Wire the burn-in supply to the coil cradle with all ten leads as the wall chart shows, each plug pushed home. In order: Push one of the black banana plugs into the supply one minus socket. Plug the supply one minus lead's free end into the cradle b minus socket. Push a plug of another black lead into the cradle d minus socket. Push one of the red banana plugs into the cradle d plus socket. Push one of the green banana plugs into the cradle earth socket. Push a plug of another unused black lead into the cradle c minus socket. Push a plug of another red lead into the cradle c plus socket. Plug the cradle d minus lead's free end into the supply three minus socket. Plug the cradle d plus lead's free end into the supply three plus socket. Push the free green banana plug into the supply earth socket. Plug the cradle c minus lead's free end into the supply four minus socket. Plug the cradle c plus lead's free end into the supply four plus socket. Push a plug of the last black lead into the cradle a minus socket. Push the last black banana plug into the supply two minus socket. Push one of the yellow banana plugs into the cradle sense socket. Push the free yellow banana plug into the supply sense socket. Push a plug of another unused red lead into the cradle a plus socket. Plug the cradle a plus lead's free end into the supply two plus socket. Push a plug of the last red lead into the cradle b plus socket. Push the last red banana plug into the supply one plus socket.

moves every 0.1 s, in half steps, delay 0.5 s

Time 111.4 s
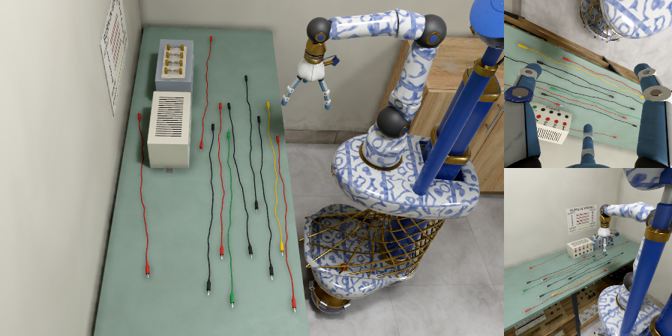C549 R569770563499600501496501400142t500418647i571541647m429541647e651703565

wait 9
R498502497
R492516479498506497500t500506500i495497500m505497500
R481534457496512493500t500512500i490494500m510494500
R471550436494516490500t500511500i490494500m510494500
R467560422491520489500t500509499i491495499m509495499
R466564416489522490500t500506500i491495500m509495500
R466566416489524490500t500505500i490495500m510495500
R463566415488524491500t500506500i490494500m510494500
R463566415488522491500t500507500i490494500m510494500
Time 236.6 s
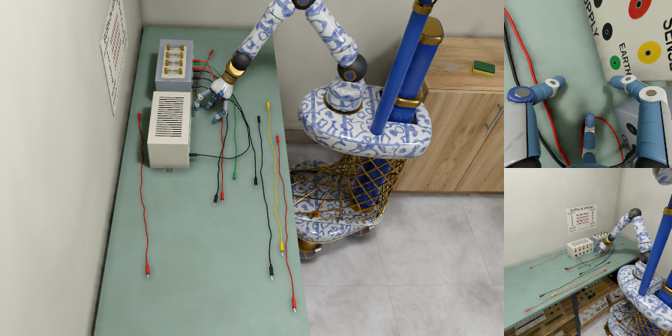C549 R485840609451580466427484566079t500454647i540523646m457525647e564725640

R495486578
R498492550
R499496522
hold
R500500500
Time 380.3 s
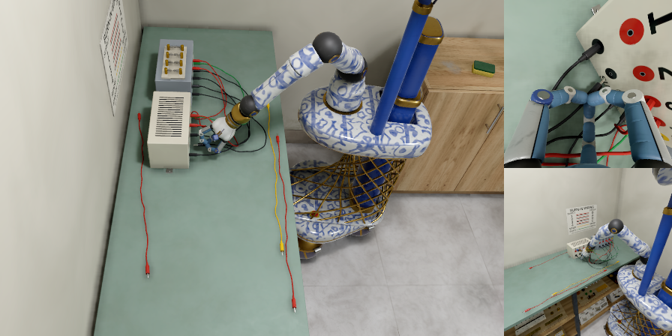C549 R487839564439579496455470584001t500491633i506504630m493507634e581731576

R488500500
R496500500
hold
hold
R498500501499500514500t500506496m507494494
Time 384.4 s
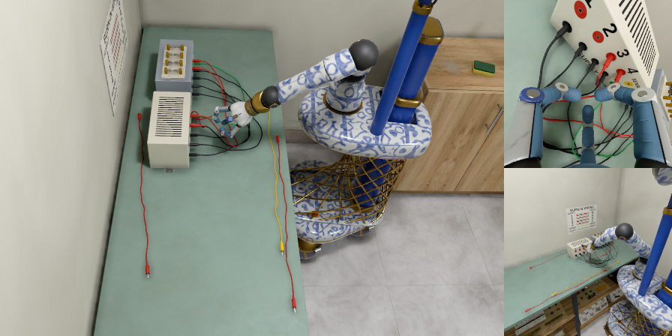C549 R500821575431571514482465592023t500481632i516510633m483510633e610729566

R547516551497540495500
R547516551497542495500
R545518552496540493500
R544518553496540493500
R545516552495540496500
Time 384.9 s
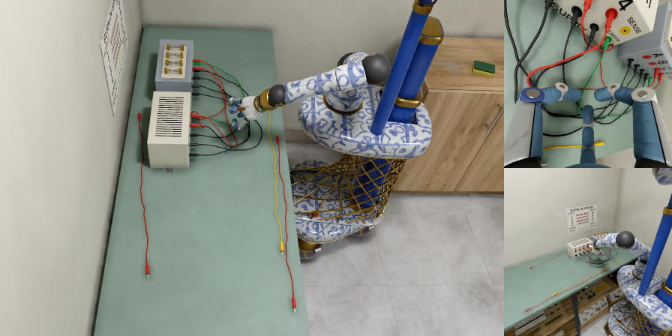C549 R513823589444575535514467593023t500481632i516510633m483510633e619736559

R546516549495540496500
R545518552495540496500
R544518553493538497500
R545516552493538497500
R544516550493538497500
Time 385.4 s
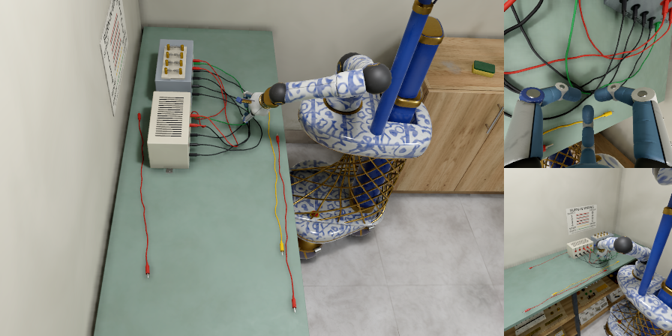C549 R526828603463579549545469584023t500481632i516510633m483510633e620742555

R541516548493536497500
R536514541496532498500
R522506524497518499500
R508502509
hold
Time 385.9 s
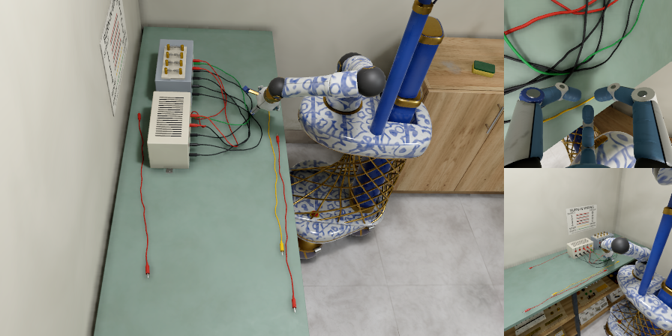C549 R539833617483583554571472564023t500481632i516510633m483510633e615744554

hold
R500520512t500503500i498499500m502499500
R501542525t500501500i499499499m501499499
R499546526t500503499i496498498m504497498
R501538521500500500500t500503500i497498500m503498500
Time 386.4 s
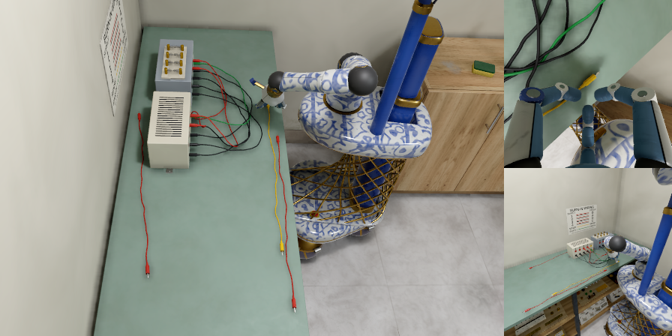C549 R546836625496585553583474549023t500481632i516510633m483510633e610744554

R501532513t500501499i498499499m502499499
R501526509t500500501i500500501m500500501
R500514504t500501500i499499500m501500500
R501506502t500502499i497498498m504498498
Ri496498498
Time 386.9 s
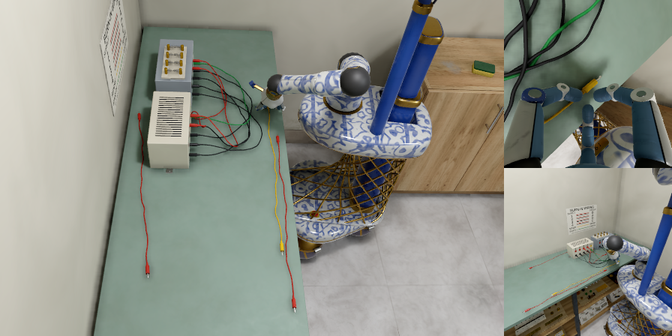C549 R546843629496585553583473549019t500482632i515509632m485509632e603746554

Rt500502499i496498498
hold
Rt500501501
hold
hold
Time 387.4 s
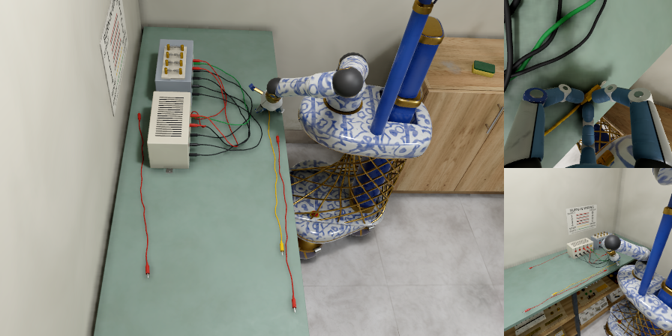C549 R546847631496585553583474549013t500485631i513507631m488507631e599747555

R503502501
R503500501i498499500
R501490502t500502499m502499500
R502478499
R501462495i497498500
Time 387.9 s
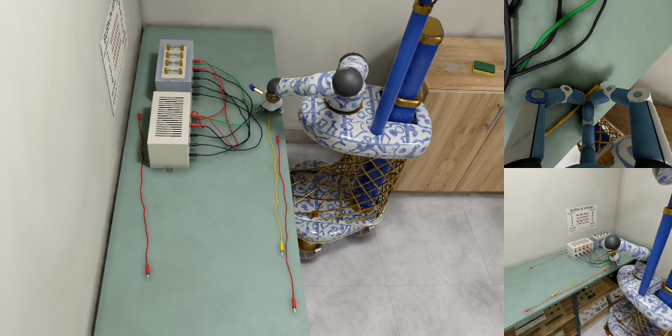C549 R546848631496585553583474549009t500487631i511506630m490506630e599747555

R501452490i499499500
R499444487t500501500
R499444487t500502499i499500500m501498499
R499464491i499499500m502497499
R501486497t500503498i498499499m503497498
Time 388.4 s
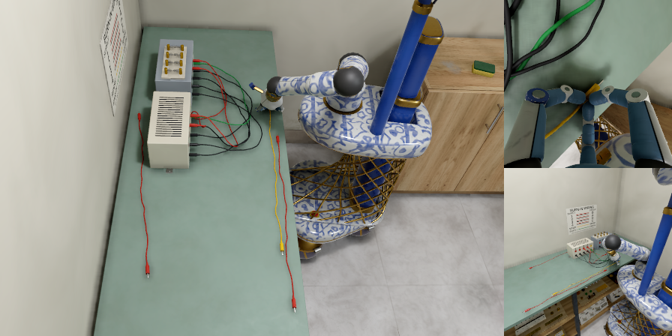C549 R546845631496585553583473549007t500487631i509505630m491506630e600746555

Rt500502499i499499500m502497498
Rt500503499i498499500m503496498
hold
R494492506497494499500t500504498
R484474516493480497500m503496497
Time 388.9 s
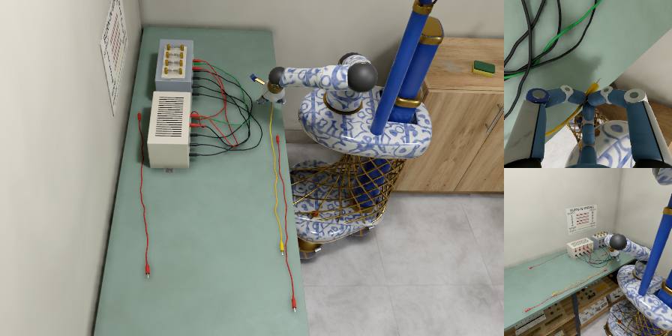C549 R547833628496585553583474549005t500488631i508504630m491506631e609742556

R475462529489470497500
R470460535487464498500
R464464538490462499500
R461468540492462498500t500505497m504495496
R458476542493462497500
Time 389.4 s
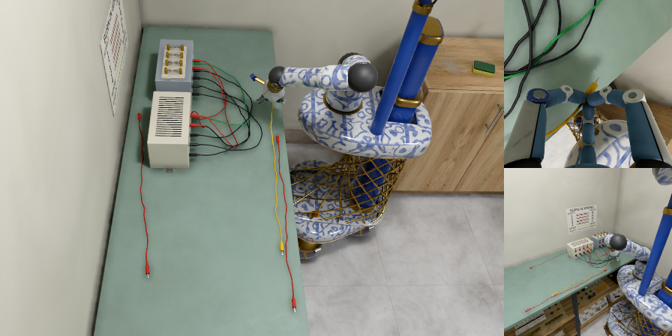C549 R546832629495585552582474550004t500488632i507504630m492506632e609741556

R455484546493460497500m504494496
R454490548496460498500i501500501
R453494549498460501500t500505497i500500501
R453498547499460503500i497499498m506497496
R453500547502462503500i496498498m507496496
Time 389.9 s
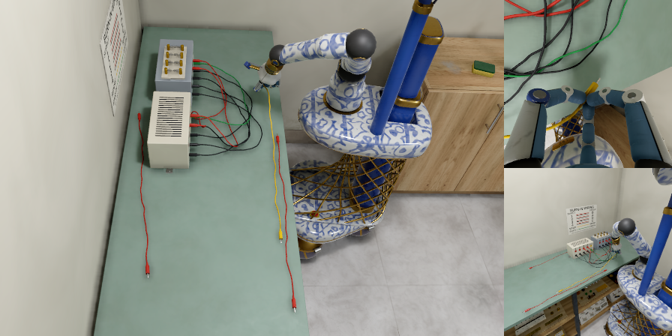C549 R537823637483590540561478576004t500488632i506503630m492506632e605722574

R453500547503462505500t500505498
R455500546504460507500t500505497
R457498545504462511500
R459498541506466513500
R463498536506468513500
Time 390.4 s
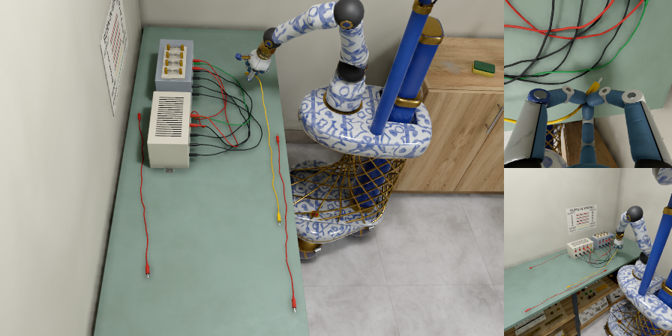C549 R523820651471591528526479594002t500489632i506503630m492505632e594710603

R469500530503472512500
R474500527502476511500
R475500524502478511500
R476500522500478512500
R475500524501478513500
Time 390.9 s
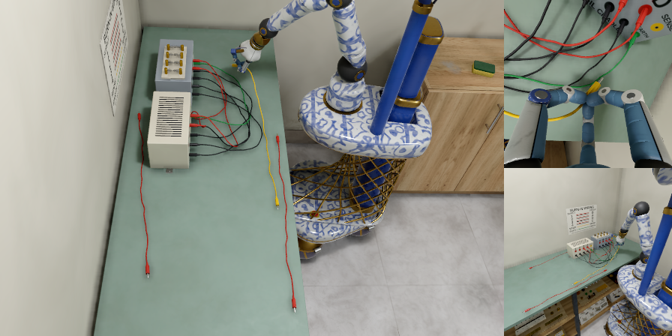C549 R512820662458588522498475597002t500489632i505503630m492505632e590708620

R475498524501478513500
R471500525499476514500
R463500532497470518500
R456498540498472520500
R452500541499478517500
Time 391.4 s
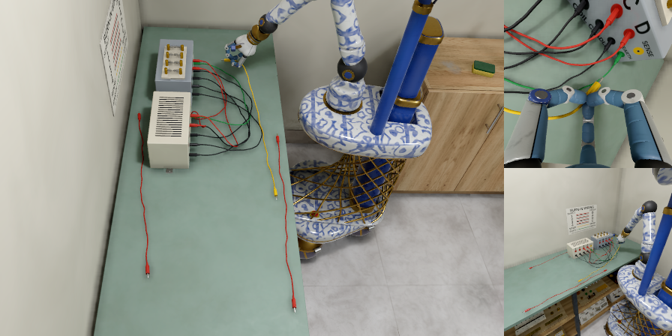C549 R505820669446583514479471593002t500489632i505503630m492505632e591709641

R446510530497486511500
R440520524
R441524514
R446524504
R464520498
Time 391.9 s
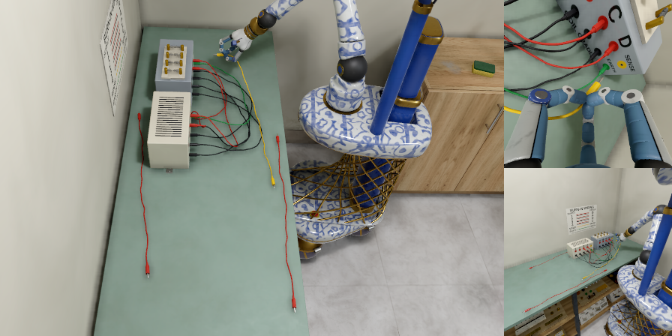C549 R496820678433575501463465586002t500489632i505503630m492505632e597718670

R484512496
Rt500505497
Rt500504498i498499499m505497496
hold
R494502501500504496500
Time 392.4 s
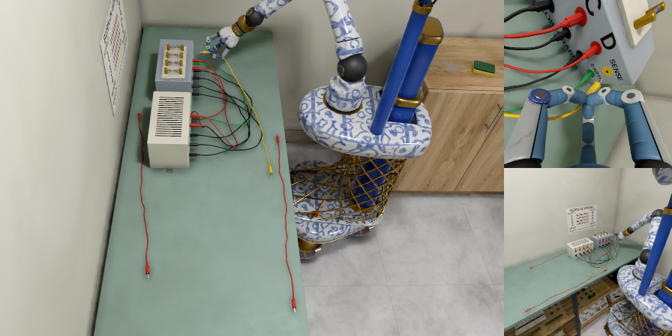C549 R481824684430571496459464584002t500489632i505503630m492505632e588728677

R485504502501512490500
R477500500501512490500
R478496499t500505497i497498498m506496495
R488496500i497499499m506496496
R496500500t500504497i498499499m505496496
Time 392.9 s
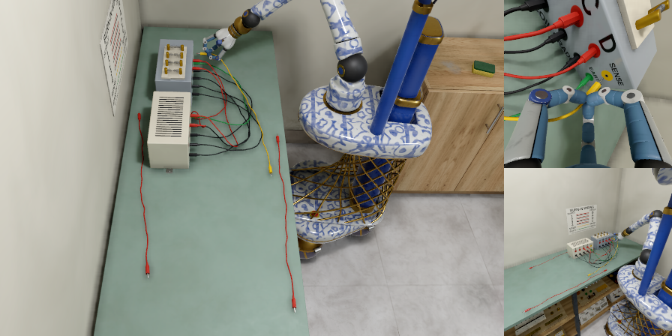C549 R479825684430571496459464584002t500490633i505503630m492505633e586729678

hold
hold
R499502498501500502500t500505497i497498498m506496495
R501508497499496514500t500508495i493496495m511493492
R501508497498494527500t500512491i488493490m516490486
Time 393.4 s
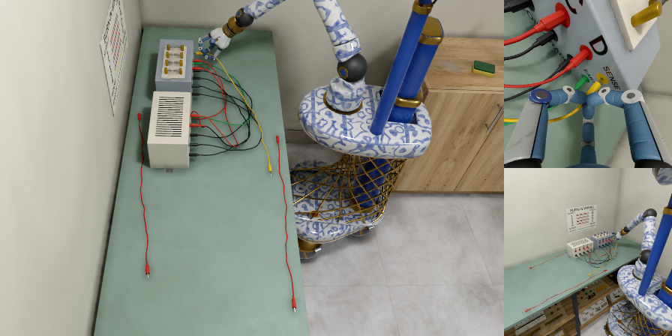C549 R475826684434575501463466587002t500490633i505503630m492506633e577727668

R500500504497492534500t500514490i486492488m518489484
R498492504497492537500t500515489i485492487m519488483e589626636
R490488503497494530500e567610595
R486490504498496520500e534576552
R483498499i485491486m520488482e506540522
